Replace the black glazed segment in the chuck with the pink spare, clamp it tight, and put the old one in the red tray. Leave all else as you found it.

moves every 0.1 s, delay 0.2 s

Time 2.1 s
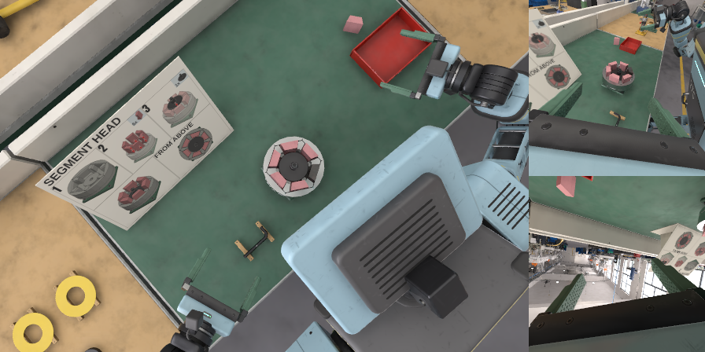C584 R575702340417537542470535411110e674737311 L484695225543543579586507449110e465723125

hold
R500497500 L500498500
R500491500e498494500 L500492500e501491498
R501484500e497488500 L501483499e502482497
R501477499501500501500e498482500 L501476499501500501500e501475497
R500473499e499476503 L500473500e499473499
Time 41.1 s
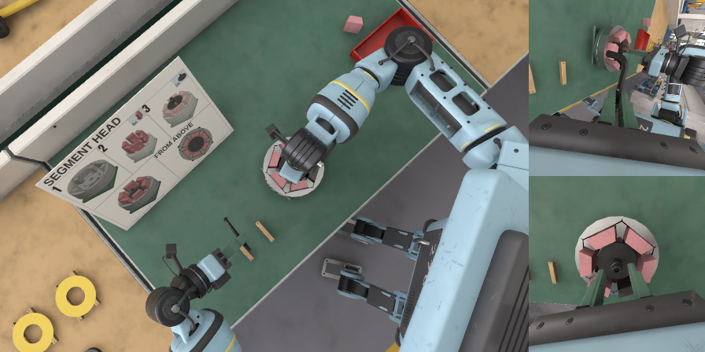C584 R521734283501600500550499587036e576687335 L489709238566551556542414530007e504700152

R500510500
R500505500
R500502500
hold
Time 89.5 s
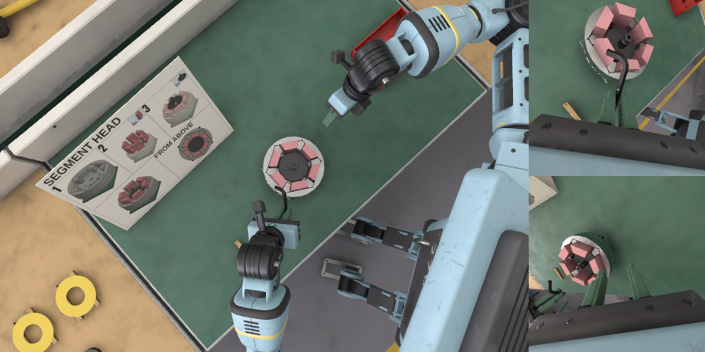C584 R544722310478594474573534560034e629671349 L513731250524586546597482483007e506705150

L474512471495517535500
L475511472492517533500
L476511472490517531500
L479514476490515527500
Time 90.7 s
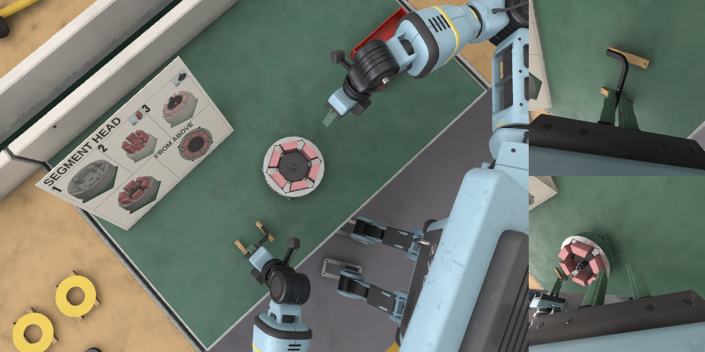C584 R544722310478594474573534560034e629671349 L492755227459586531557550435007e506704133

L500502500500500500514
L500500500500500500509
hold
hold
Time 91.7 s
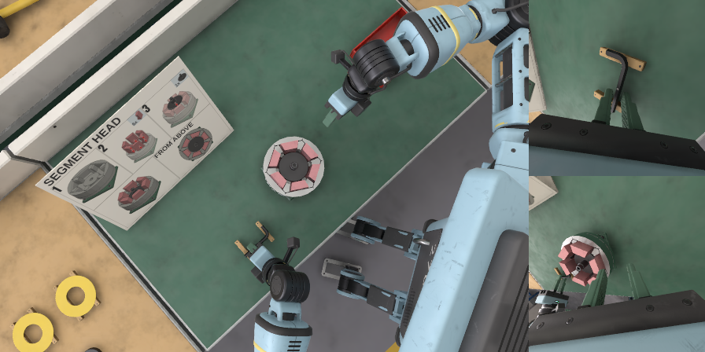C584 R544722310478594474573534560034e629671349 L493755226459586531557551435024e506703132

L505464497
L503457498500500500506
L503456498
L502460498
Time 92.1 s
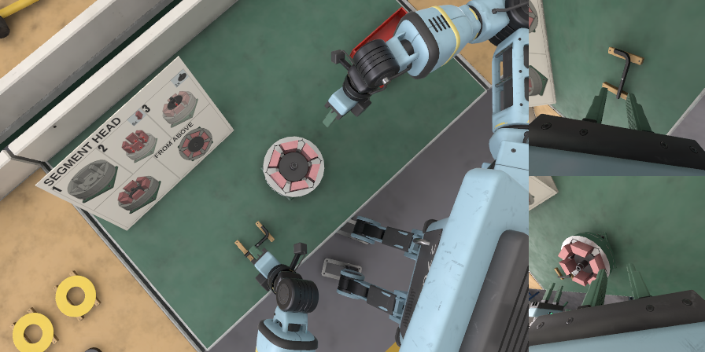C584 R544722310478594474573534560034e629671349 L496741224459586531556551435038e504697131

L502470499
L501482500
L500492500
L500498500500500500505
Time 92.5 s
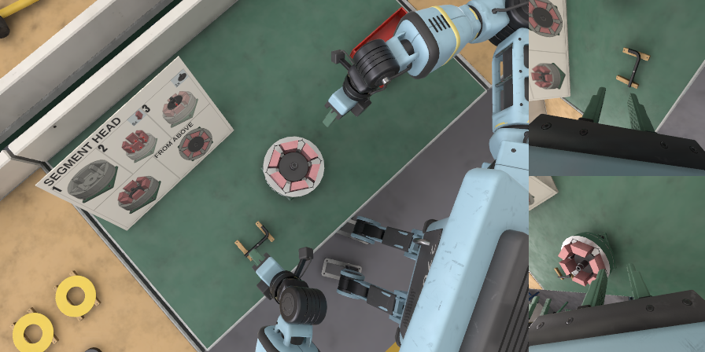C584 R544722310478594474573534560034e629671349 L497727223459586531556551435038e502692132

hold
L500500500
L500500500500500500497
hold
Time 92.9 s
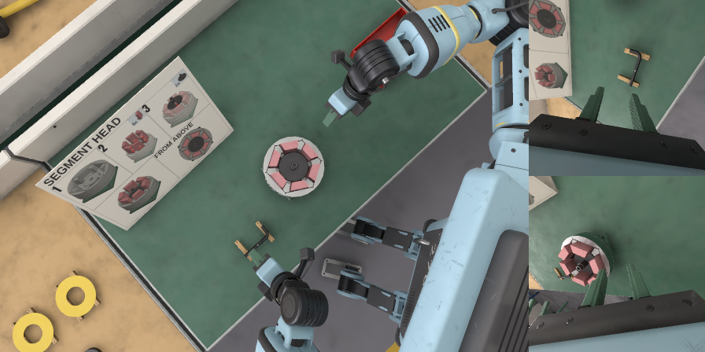C584 R544722310478594474573534560034e629671349 L497725223459586531556551435043e501691132

hold
hold
hold
hold
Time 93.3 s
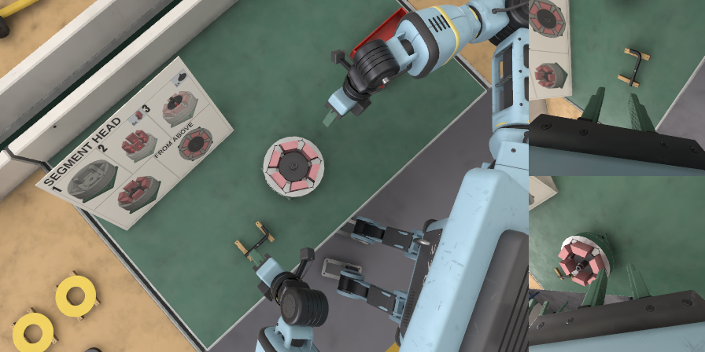C584 R544722310478594474573534560034e629671349 L497725223459586531556551435040e501691132

hold
hold
hold
hold
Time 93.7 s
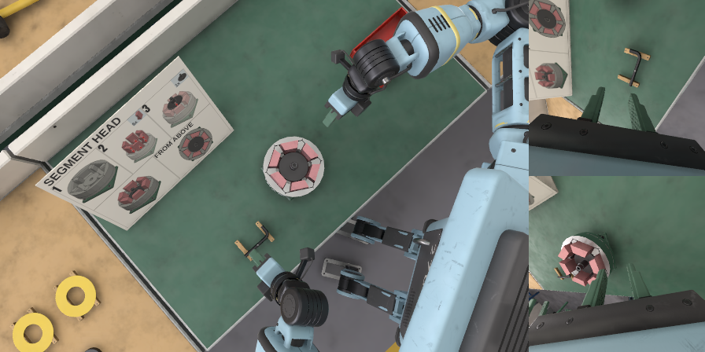C584 R544722310478594474573534560034e629671349 L497725223459586531556551435040e501691132

hold
hold
hold
hold
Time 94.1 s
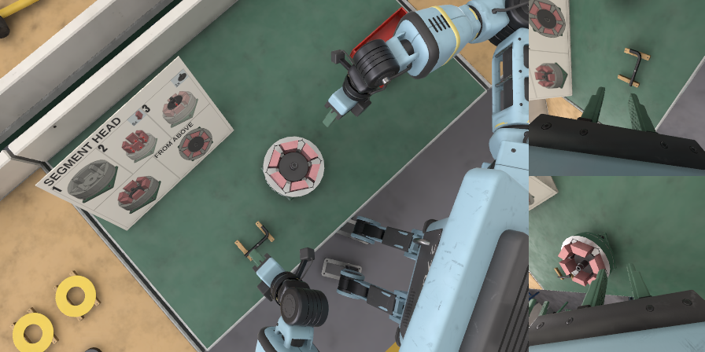C584 R544722310478594474573534560034e629671349 L497725223459586531556551435040e501691132

done
